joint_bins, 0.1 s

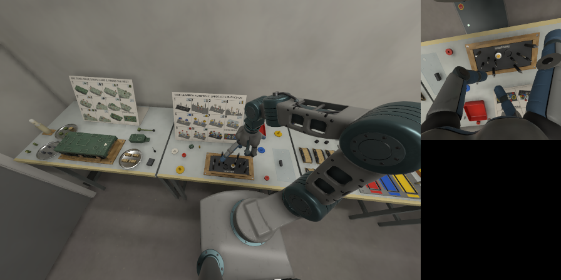R joints 75 -103 -1 126 0 55 2, 357 -27 174, 0 0 -100, 90 44 0, 28, tips 0 -23 157, 124 0 138, 0 24 157, -124 0 138. Torso joints 574. Base. Camera 12 158 756, 58 -4 -82, -7 -100 0

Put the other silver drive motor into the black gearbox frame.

130 143 133 121 128 130 116 50 128 128 128 128 128 128 128 128 128 128 128 128 128 128 128 128
